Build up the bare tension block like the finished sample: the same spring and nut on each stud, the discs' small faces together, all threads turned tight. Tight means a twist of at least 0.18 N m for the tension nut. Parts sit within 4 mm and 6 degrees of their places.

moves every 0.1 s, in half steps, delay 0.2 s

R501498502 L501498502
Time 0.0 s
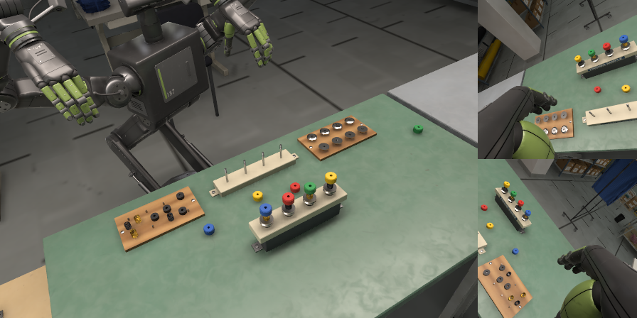C543 R405600407501600500577499436096t515488623i521606624m504606625r487607622l472604602e338606441 L493612468500600500423500564096t515512623i521394624m504394625r487393622l472396602e508588550

hold
Li501500500r500511501l500502501
Li502500500m501500500r500542494l502524507
Li502500500m502500500r502564467l506554496
Lr503551448l507561468
Ll504538454
Ll502511463
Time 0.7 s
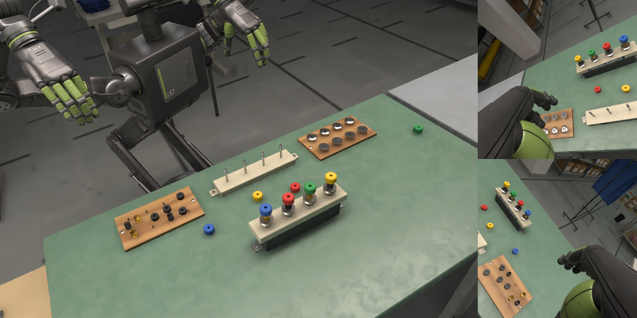C543 R405600407501600500577499436096t515488623i521606624m504606625r487607622l472604602e338606441 L493612468500600500423500564096t515512623i523395624m505394625r488450603l476437606e508588550

Ll500500484
Lr500500495l501500494
Ll500500498
Ri501500500r500489501l500498501 Lr500499497
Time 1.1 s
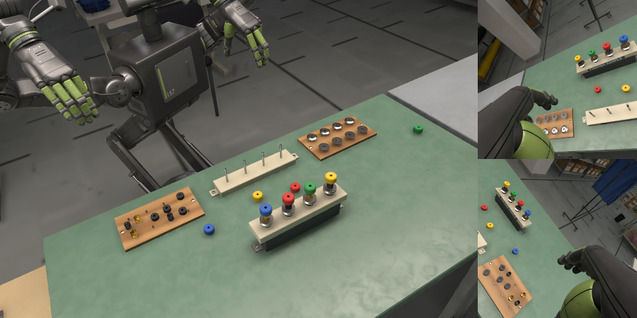C543 R405600407501600500577499436096t515488623i521606624m504606625r487607622l472604602e338606441 L493612468500600500423500564096t515512623i523394624m506394625r490460570l479461561e508588550

Ri502500500m501500500r500458494l502476507
Ri502500500m502500500r502437467l506446496
Rm502500500r503449447l507439468
Rr502476456l505461455
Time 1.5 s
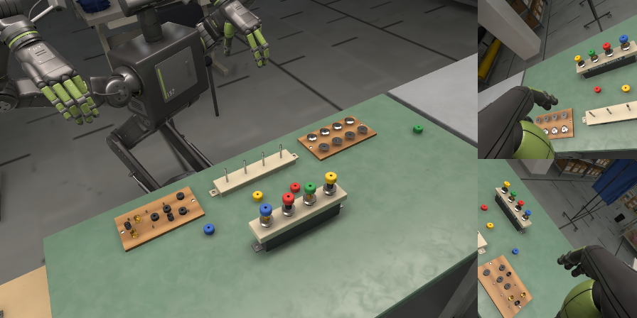C543 R405600407501600500577499436096t515488623i522605624m504606625r487578620l473589608e338606441 L493612468500600500423500564096t515512623i523394624m506394625r490460567l479461560e508588550

Rr501496479l501489465
Rl500501483
Rt500501500i501499500m500499500r500501495 Lt500499500i501501500m500501500
Rt500512501i500485501m500488500r500501496l501500497 Lt500488501i501515501m500512500
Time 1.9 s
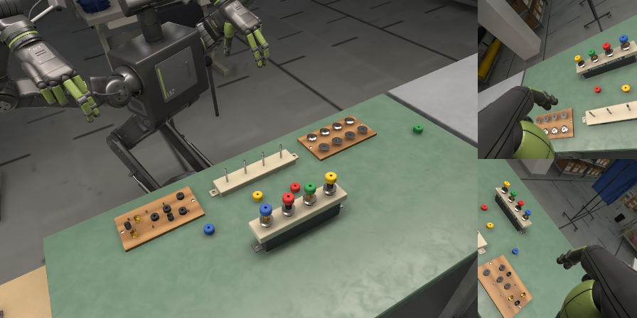C543 R405600407501600500577499436096t515488623i523606624m506606625r490539570l478539564e338606441 L493612468500600500423500564096t515512623i523394624m506394625r490460567l479461560e508588550

Ri500485501 L501500502i500515501
R502500504t500514501i500487500m500488500 Lt500486501i500513500m500512500
Rt500512500i500489500m500488500 Lt500489500i500512500m500512500
Rt500513500i500488500m500488500 L502500504t500487500i500512500m500512500
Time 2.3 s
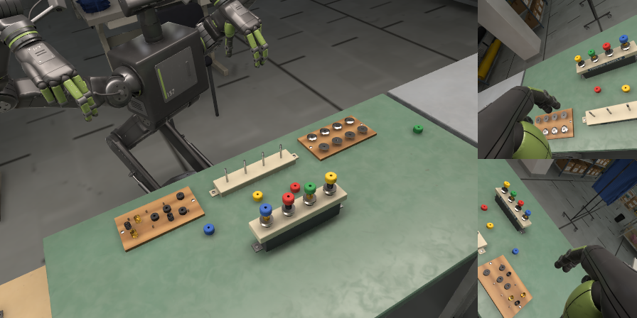C543 R405600407501600500577499436079t515499624i523591625m506596625r490540566l479539560e338606441 L493612468500600500423500564080t515501624i524409625m506405625r490460567l479461560e508588550

Rt500513500i500488500m500488500 Lt500487500i500512500m500512500
Rt500512500i500488500m500488500 Lt500488500i500505500m500512500
Rt500510500i500493500m500488500 Lt500497500i500505500m500505500
Rt500509500i500495500m500495500 Lt500498500m500505500
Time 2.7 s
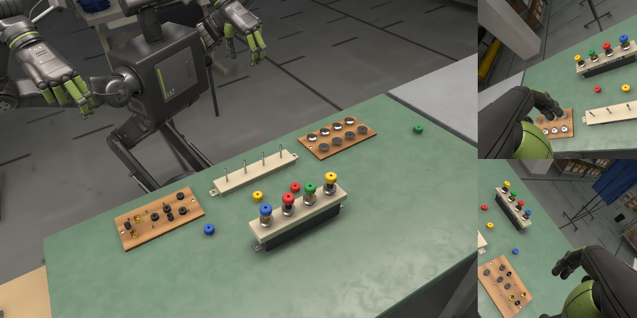C543 R405600407501600500577499436046t515516624i523576625m506579625r490540566l479539560e337606441 L493613468500600500423500564048t515485625i524423625m506421625r490460567l479461560e508588550

Rt500502500i500497500m500495500 Lt500501500i500501500m500501500r500500499
Rt500503500m500497500 Lt500493499i500503499m500504499r500500498l500500499
Rt500503499i500498499m500496499r500500499l500500499 Lt500499500i500501500m501500500r500500499l501500500
Rt501510498i500495499m500494498r500500497l500500498 Lt500494499i500503500m500504499l500500499
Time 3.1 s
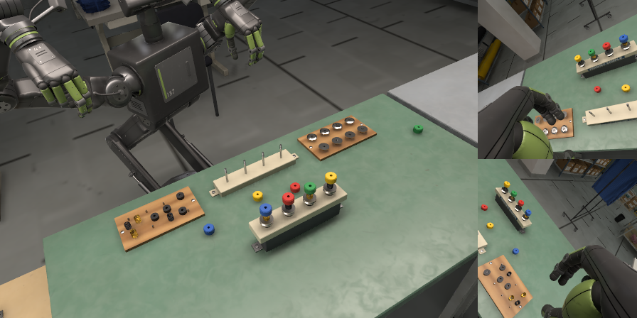C543 R405600407501600500577499436034t515522625i523570625m506572625r490540566l479539560e337606441 L493613468500600500423499564043t515483625i524425625m506425625r490459566l479461560e508588550

Rt500503500i500498500m500498500r500500499l500500499 Lt500501500i500499500m500499500r500500501l500500501
Rt500506499i500497500m500497500r500500498l500500499
Rt499495501i500503501m500503501r500500502l500500501 Li500498500
hold
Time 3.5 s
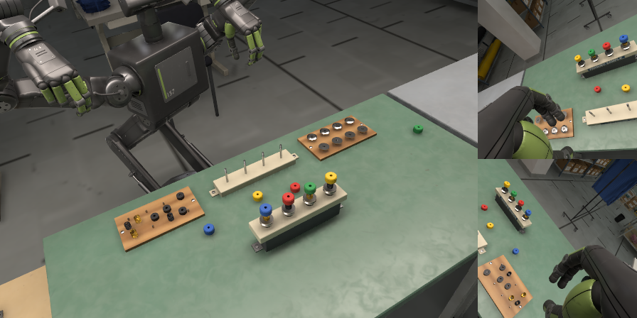C543 R405600407501600500577499436023t516528624i523567625m506567625r490540565l479539558e337606441 L493613468500600500423500564037t515479624i524427625m506427625r490460566l479461560e508588550

hold
Ll500500499
hold
hold
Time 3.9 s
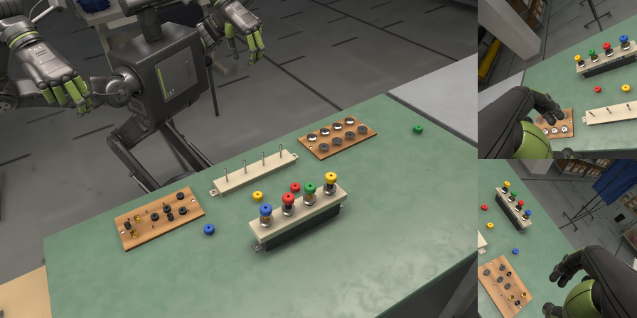C543 R405600407501600500577499436030t515524624i523569626m506570625r490540566l479539559e337606441 L493613468500600500423500564040t515481624i524426625m506425625r490460566l478461559e508588550

R502496504 L502498504
hold
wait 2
B500500498
B503503489
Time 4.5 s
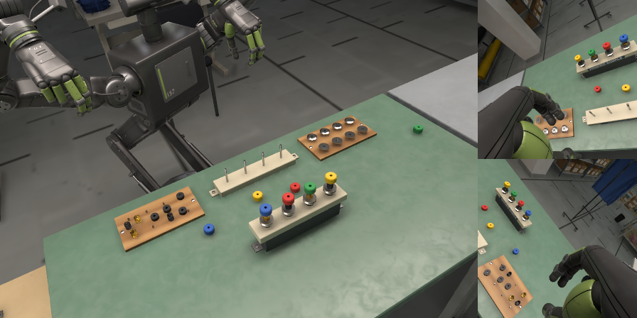C543 R405600408501600500577499436030t515524624i523570626m506570625r490540566l479539559e338606441 L493612469500600500423500564040t515481624i524426625m506425625r490460566l478461559e508588550

B508508472
R505496502 B514513455
B518517443
B520518438
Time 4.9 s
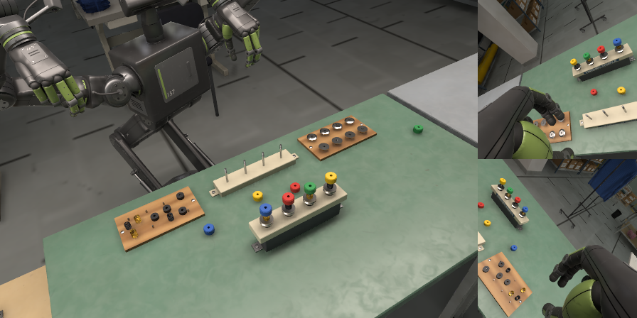C543 R398600409501600500572499431030t515524624i523570626m506570625r490540566l479539559e335605447 L491612463500600500428500570040t515481624i524426625m506425625r490460566l478461559e513588543

B519517439
B516515446
B512511460
B507506478
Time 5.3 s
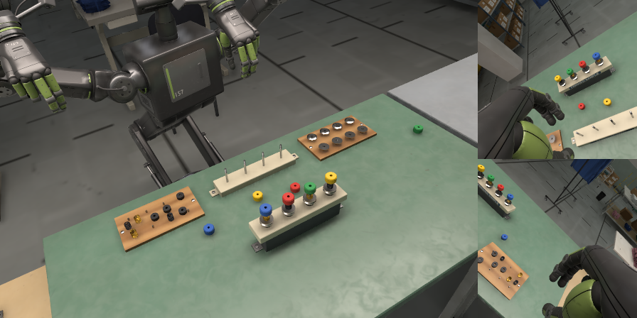C543 R388600414501600499559499419030t515524624i523570626m506570625r490540566l479539559e330606463 L488613451500600501442499581040t515481624i524426625m506425625r490460566l478461559e523588526

hold
hold
hold
hold
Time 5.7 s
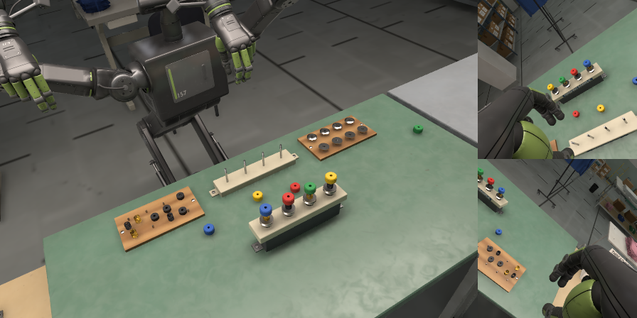C543 R384600415501600500556499417030t515524624i523570626m506570625r490540566l479539559e330606466 L486613448500600501445499583040t515481624i524426625m506425625r490460566l478461559e525588521

L505498502
hold
hold
hold
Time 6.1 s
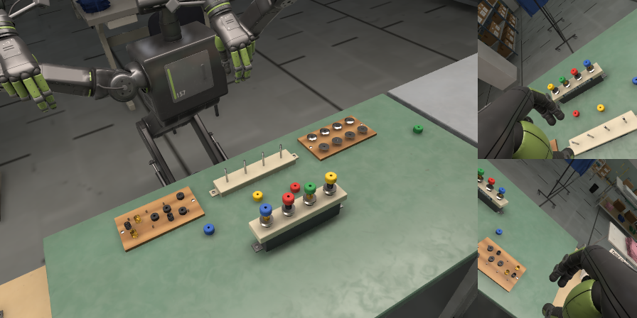C543 R385600415501600499556499417030t515524624i523570626m506570625r490540566l479539559e330605466 L486612448500600500445500583040t515481624i524426625m506425625r490460566l478461559e525588522

hold
R508506503 L509506505
R517516504 L519516509
R531532502 L536530513
R545548502 L549544518
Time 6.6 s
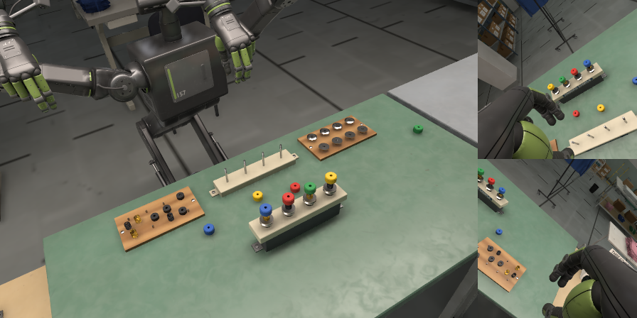C543 R385601415501600499556499417030t515524624i523570626m506570625r490540566l479539559e329606466 L487613448500600500445500583040t515481624i524426625m506425625r490460566l478461559e527589522

R558564503500498500500 L563560525500506500500
R564574502500496500500 L571570528500510500500
R567578503500492500500 L576572528500516500500e572554554
R567578503500490500500 L576572528500522500500
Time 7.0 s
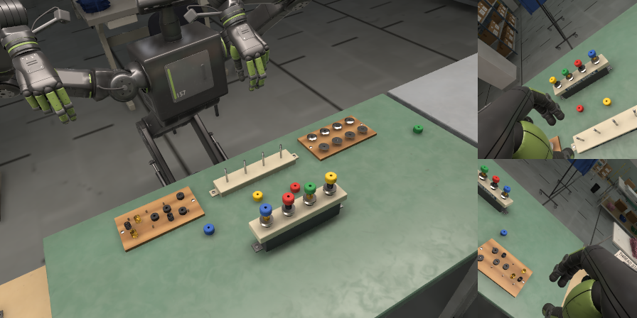C543 R395612415500600499556499417030t515524624i523570626m506570625r490540566l479539559e329611463 L498624453500600500447500585040t515481624i524426625m506425625r490460566l478461559e540597529

R565576504500488500500 L575572531500526500500
R565578504500488500500 L575572531500526500500
R565578504500490500500 L574572529498526501500
R565578504499490498500 L574572529498524501500
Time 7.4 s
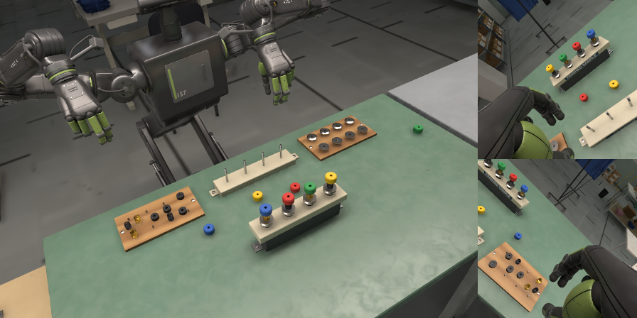C543 R410630416500600500563500422030t515524624i523570626m506570625r490540566l479539559e330613459 L515640459500600500462500592040t515481624i524426625m506425625r490460566l478461559e553611543

R567578503501488497500 L574572529499524498500e529558577
R567578503500488500500 L572572530499526498500
R564576502500490500500 L561572525500526500500
R563576503499490498500 L551572521500524500500
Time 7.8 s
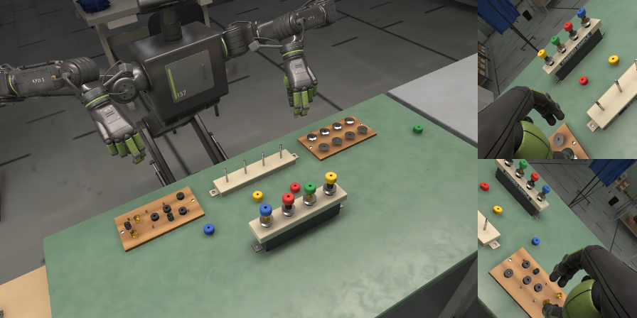C543 R424647416500600500569500427030t515524624i523570626m506570625r490540566l479539559e336609454 L531656464500600499480501598040t515481624i524426625m506425625r490460566l478461559e560625559

R555578502499488498500 L532558512498524501500
R542574501499488498500 L513540505498522501500
R524558500499490498500 L503524501499516498500
R509540500499492498500 L499514503499510498500
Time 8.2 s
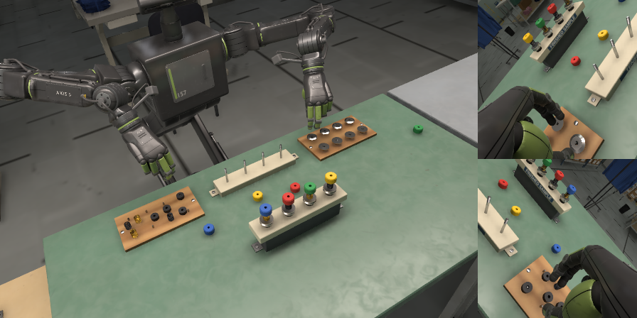C543 R437664417500600500575501434030t515524624i523570626m506570625r490540566l479539559e346604448 L540670468499600498498502600040t515481624i524426625m506425625r490460566l478461559e561633566

R503522501500494500500 L499504503500506500500
R500512500500496500500
hold
R498500501 L498498501
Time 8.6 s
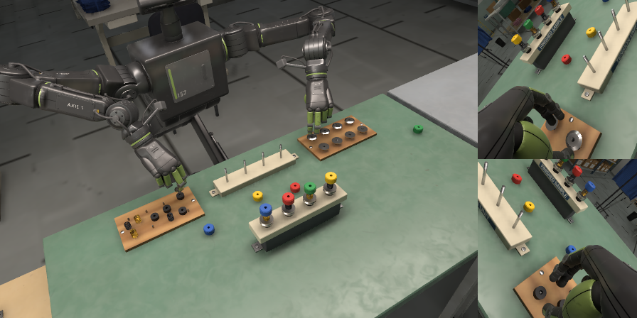C543 R439673417500600500579500438030t515524624i523570626m506570625r490540566l479539559e348605445 L540673468500600498505502600040t515481624i524426625m506425625r490460566l478461559e561634567

hold
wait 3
R498498501 L498498501
R497498499 L496498502
hold
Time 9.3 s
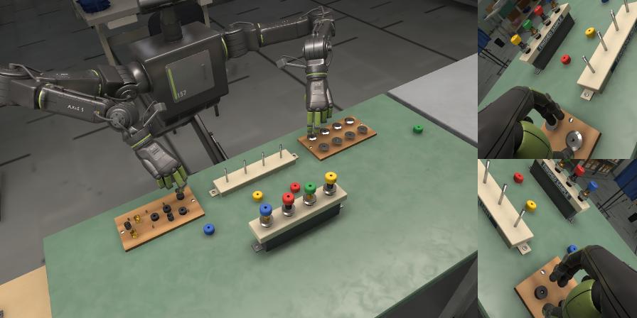C543 R439673417500600500579500438030t515524624i523570626m506570625r490540566l479539559e347606445 L540673468500600498505502600040t515481624i524426625m506425625r490460566l478461559e561634566

R498498501
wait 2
R501502502
R503508501
R506518499
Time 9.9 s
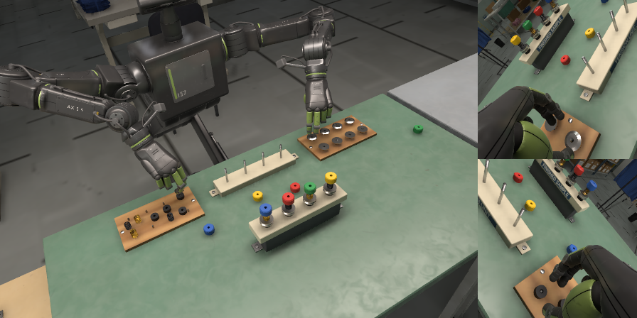C543 R439673416500600500579500438030t515524624i523570626m506570625r490540566l479539559e347606445 L540673468500600498505502600040t515481624i524426625m506425625r490460566l478461559e561634566

R508526499
R508528499e511510484
R504528500e507512486
R501522502
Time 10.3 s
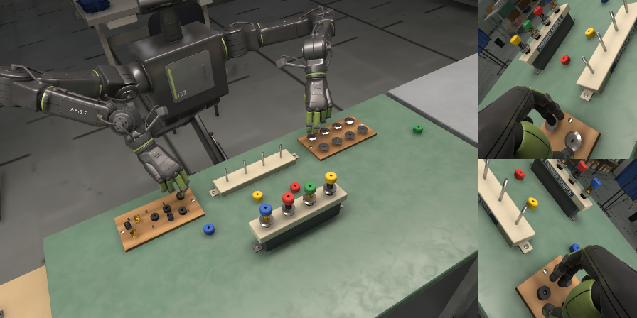C543 R440678416500600501579500438030t515524624i523570626m506570625r490540566l479539559e350606443 L540673468500600498505502600040t515481624i524426625m506425625r490460566l478461559e561634566

R499514503
R498508501
R498504501
hold
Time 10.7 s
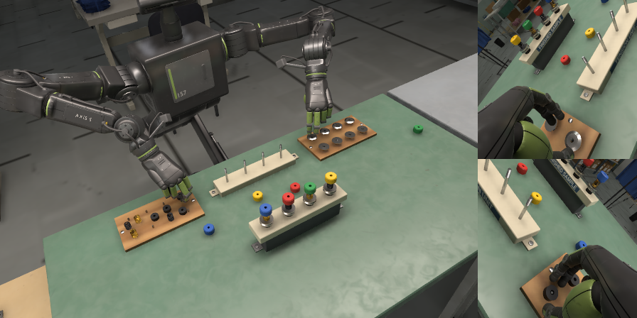C543 R441682416500600500579500438030t515524624i523570626m506570625r490540566l479539559e351608441 L540673468500600498505502600040t515481624i524426625m506425625r490460566l478461559e561634566

Rt500506500i500494500m500495500
hold
Ri500494500m500495500
Rt500504500i500494500m500495500
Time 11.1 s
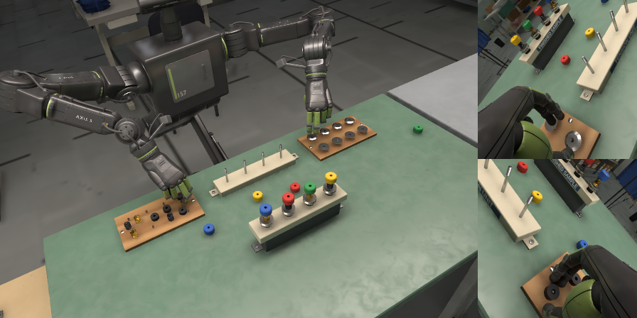C543 R441683416500600500579500438025t515527624i523567626m506567625r490540566l479539559e351608441 L540673468500600498505502600040t515481624i524426625m506425625r490460566l478461559e561634566

Rt500504500i500494500m500495500
Rt500499500i500498499m500495500
Rt501501500i500497499m500499500
Rt501508498i499494498m500498499r500500499
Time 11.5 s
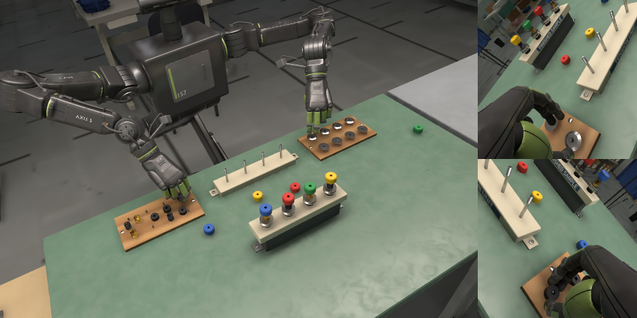C543 R441683416500600500579500438017t514530625i524562626m506561626r490540566l479539559e351608441 L540673468500600498505502600040t515481624i524426625m506425625r490460566l478461559e561634566

R499496503t502515495i499491497m500495497r500500497l501500497
R499488503t502519493i498489496m500492496
R499470503t502518494r500500497
R500452500i498489497r500500497l501500497
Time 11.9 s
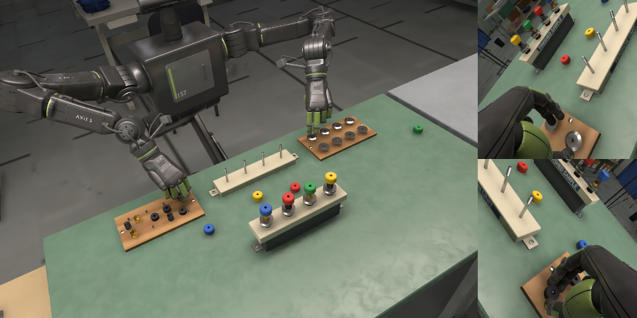C543 R441682416500600501579500438014t515532624i524561626m506561625r490540564l479539557e351607442 L540673468500600498505502600040t515481624i524426625m506425625r490460566l478461559e561634566

R505430502498498501500r500500497
R515418504498492501500t501511497i498491498m500496498r500500497
R541428513500486500500r500500497l500500498
R567452519502482499500l500500498
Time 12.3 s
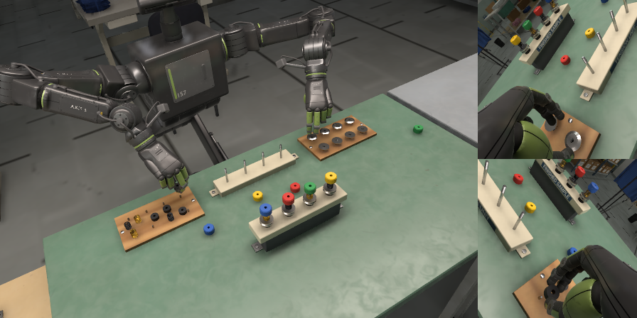C543 R443667416500600500581500441014t515532624i524561626m506560625r490540560l479539554e350603445 L540673468500600498505502600040t515481624i524426625m506425625r490460566l478461559e561634566

R585472524500480500500r500501497l500501498 L500498500
R588482527500480500500
R583486525499480498500t502514496i499491497m500495498l500501499
R573488522501480497500t502516495i498490496m500494498r499501499l500501499e559502474
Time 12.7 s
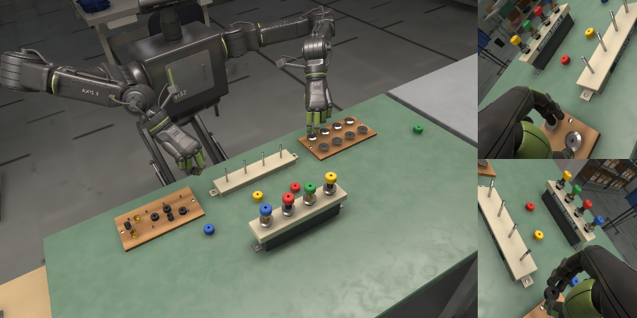C543 R459661421499600500588501452014t515531624i524561626m506560624r491540557l479540552e364595443 L540673468500600498505502600040t515481624i524426625m506425625r490460566l478461559e561634566

R554492518501480497500t502518494i498489496e537520471
R533496512499482498500m499493497r499502499l500501499e523522477
R516498506499488498500
R506500504500492500500
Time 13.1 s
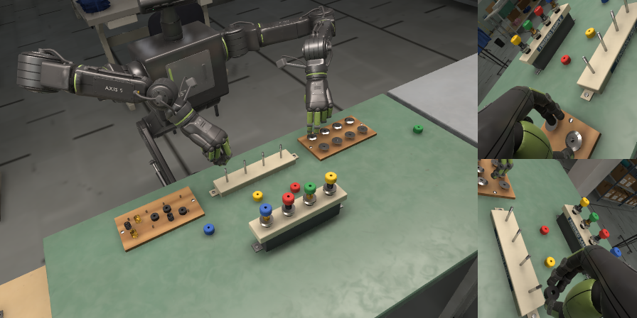C543 R471660425500600500594500466013t514532624i524561626m506560625r490541556l478541551e374597438 L540673468500600498505502600040t515481624i524426625m506425625r490460566l478461559e561634566

hold
hold
R498498501501500497500
hold
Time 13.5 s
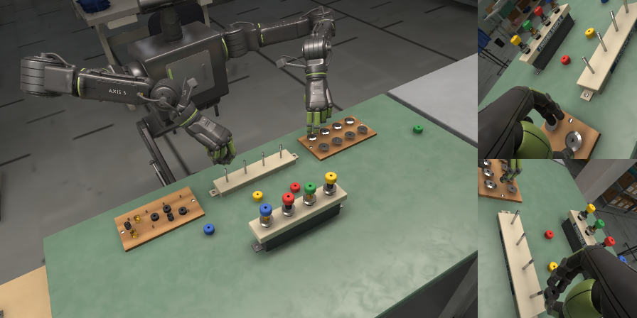C543 R473660425500600500595500469013t514532624i524561626m506560624r490542556l478542551e375597437 L540673468500600498505502600040t515481624i524426625m506425625r490460566l478461559e561634566

hold
R500506500 L499504503
R503512501504500498500 L501510502
R504518500505500498500 L501518502
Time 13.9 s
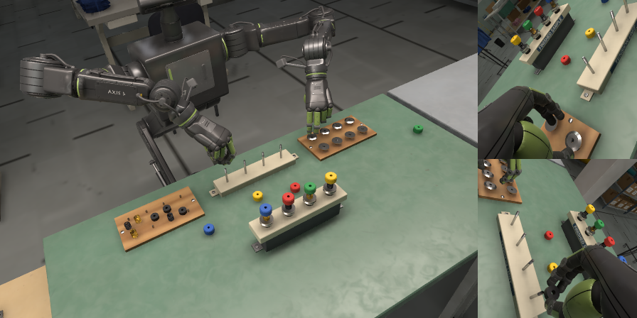C543 R473661425500600501595500469013t514532624i524561626m506560624r490542556l478542551e375598436 L540674468500600498505502600040t515481624i524426625m506425625r490460566l478461559e561634566

R504518498505500496500 L501526502
R503516501503500497500 L502530504
R501512502503500497500 L502530504
R501510502 L499522503
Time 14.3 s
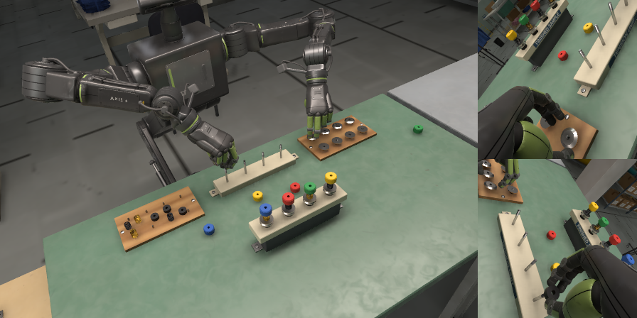C543 R474665425503600504595499469013t514532624i524561626m506560624r490542556l478542551e376600435 L540679468500600498505502600040t515481624i524426625m506425625r490460566l478461559e562636567

R498508501 L498514501
R498506501 L498506501
R498504501 L498504501
hold
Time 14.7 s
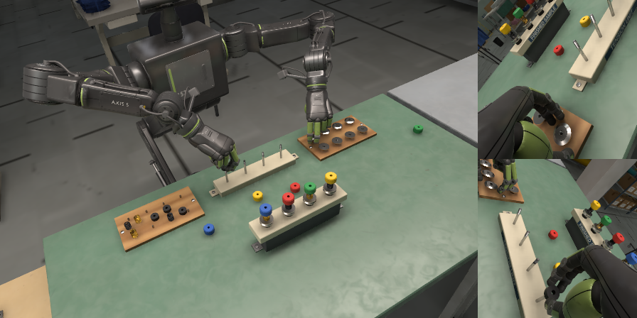C543 R474667425503600505595498469013t514532624i524561626m506560624r490542556l478542551e376601434 L541683468500600498505502600040t515481624i524426625m506425625r490460566l478461559e562638567

Lt500496500i500504500m500504500
hold
L498498501500502500500t500496500i500504500m500504500
Lt500496500i500504500m500504500
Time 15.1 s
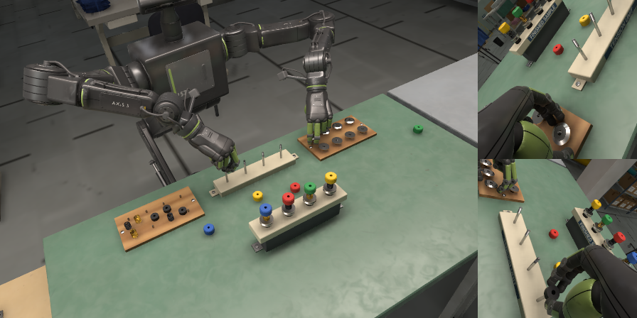C543 R474667425503600505595498469013t514532624i524561626m506560624r490542556l478542551e376601434 L541684469500600498505502600035t515478624i524429625m506428625r490460566l478461559e562638567

Li500504500m500504500
Lt500497500i500504500m500504500
Ri498489496m500494498r500501500 Lt500499500i500504500m500504500
Lt500498500i500501500m500501500
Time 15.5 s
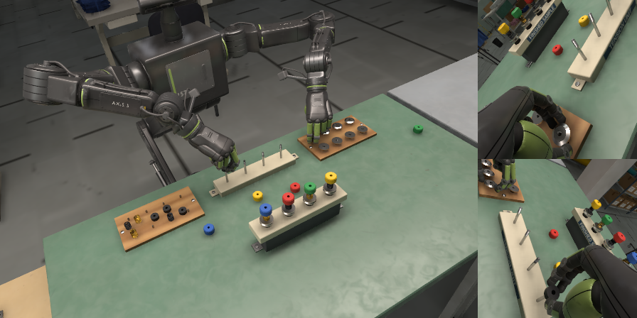C543 R474667425503600505595498469013t514532624i524561626m506560624r490542556l478542551e376601434 L541684468500600498506502600028t515475624i524433625m506432625r490460566l478461559e562638567

R498502501 Lt500491498i499503499m500503499r500500498l501500499
R498506501 Lt501484496i499506498m500506497r500500497l501500497
R498512501 Lt501483495i499508498m500507497
R498516501 Lt501483495i499509498m500509497r500500497l501500497
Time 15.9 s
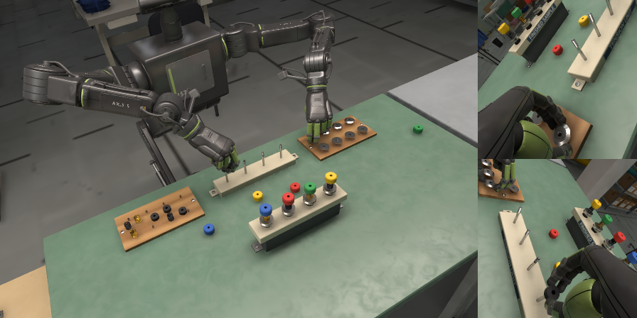C543 R474668425503600505595498469013t514532624i524561626m506560625r490543556l478542551e376601434 L540684468500600498506502600026t515474624i524433625m506433625r490460565l479461558e562638567

R499520503 Lr500500497l501499497
R497522503 Lt501484496
R496524502 Lr500500497l500500498
R498522501 Ll500500498
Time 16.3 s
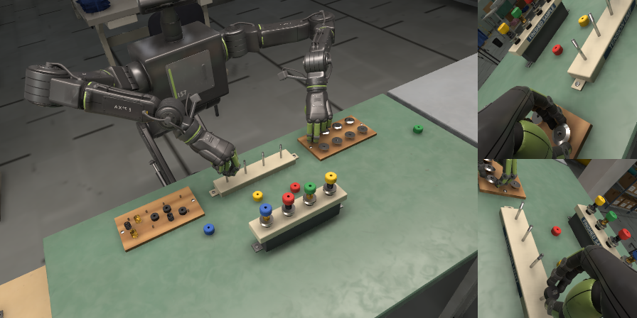C543 R474672425503600505595498469013t514532624i524561626m506560625r490543556l478542551e377602433 L541684468500600498506502600025t515473624i524434625m506433625r491460561l480460554e562638567

R498522501 Lr499500497
R498520501
R498516501 L498494501m500508497r500499498l500499499
R499510503 L498486501
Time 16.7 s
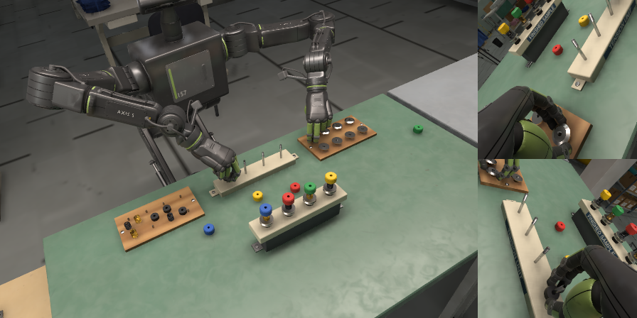C543 R474678425503600505595498469013t514532624i524561626m506560625r490543556l478542551e379603432 L541684468500600498506502600025t515473624i524434625m506434625r490460558l479460552e562638567

R498506501 L498468501
R498502501t503513496i498491497m500495498 L498448501r499499499l500499499e498478496
R498500501t501504499i499497499m500498499 L492424497e498468490
R496498502500502500500t500499500i500501500m500501500 L483412490e497464479
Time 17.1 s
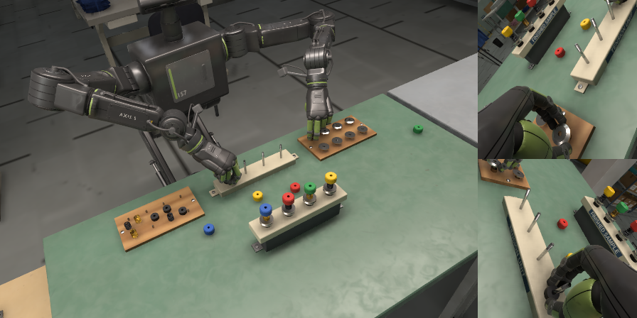C543 R474680425503600505595498469013t514532624i524561626m506560625r490543556l478542551e379603432 L541678468500600498506502600025t515473624i524434625m506434625r490459557l479459552e561636567

R496492502t499497500i500503500m500503500 L456432474500502500500t502483495r500498499
R498480501t500495500i500505500m500505500 L430460459500504500500
R500458500t500492500i500509499m500508500r500498503l500499504 L417480449500506500500
R496438500t501496500i500506499r500497504l500499503 L413488446500508500500
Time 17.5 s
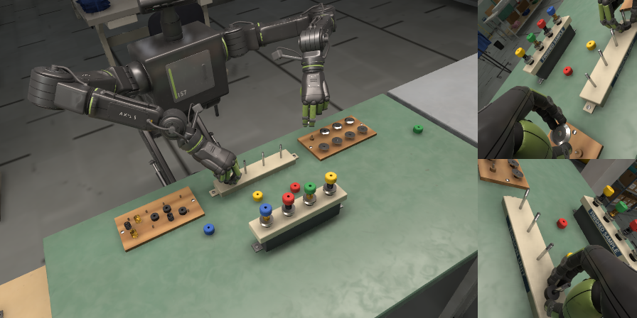C543 R474678425503600505595498468020t514529624i524564626m506564625r490543556l478542551e379603432 L532664463499600498507502600025t515473624i524434625m506434625r490457556l478459551e561629559

R487420495500498500500i500503500m500504500r500498506l501498506 L411492447500508500500e482476418
R473418488498496501500l500500503 L412492449499508498500e477478418
R446450476498494501500l500500503 L414490448497508499500e471480419
R420488463498492501500m500499500r500500502l500500502 L413492446498510501500e466484419
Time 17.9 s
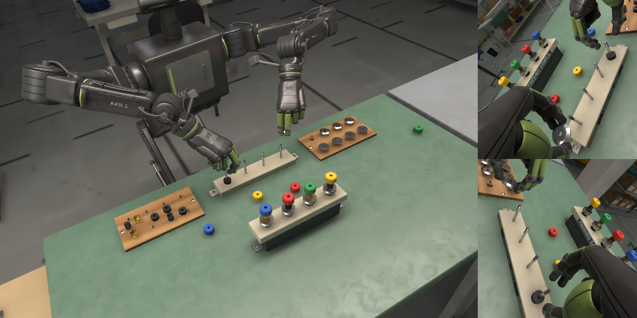C543 R472663424503600504595498470030t515524624i524570626m506570625r490540562l478540556e373601435 L514662451500600499513501599025t516473624i524434625m506434625r490457556l478459551e557624541

R406512456498492501500r500500502 L413492446500510500500e460484419
R405516457498492501500r500500502 L413492446500508500500e455482422
R405520459497492503500r500500502l501500501 L414492448498508501500
R411520461497490503500 L417490449498508501500
